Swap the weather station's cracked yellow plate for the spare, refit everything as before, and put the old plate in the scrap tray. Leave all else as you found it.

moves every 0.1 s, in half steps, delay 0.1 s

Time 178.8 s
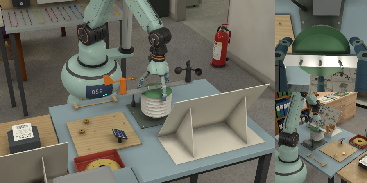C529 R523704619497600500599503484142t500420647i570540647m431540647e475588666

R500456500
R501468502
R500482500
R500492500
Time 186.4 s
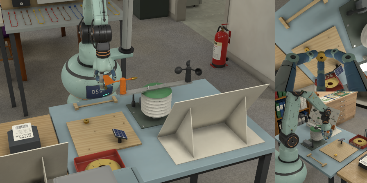C529 R466699622499600499578500438020t500482646i516509646m484509646e451577681

R610434544
R615436532503500497500
R618442514
R621452495
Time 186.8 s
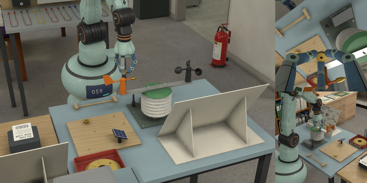C529 R490685630499600499578500438020t500482646i516509646m484509646e449575691

R619472466
R604498441
R562536433
R520564438
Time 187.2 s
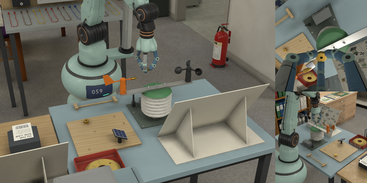C529 R513681622499600500578501438020t500482646i516509646m484509646e459578681

R500562463
R498542486
R499522498
hold
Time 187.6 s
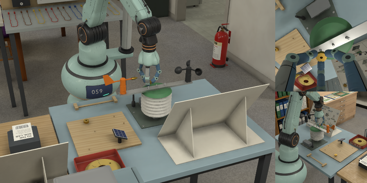C529 R513692616500600501578501438020t500482646i516509646m484509646e466583671

Ri490493495m510496496
hold
hold
R500502500
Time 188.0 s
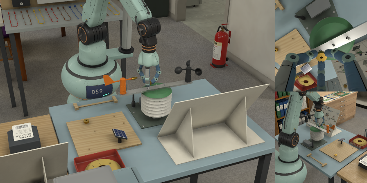C529 R513693616500600500578500438020t500482646i517508646m485509646e466583671

R498506501
R498508501
R500508500
R500508500
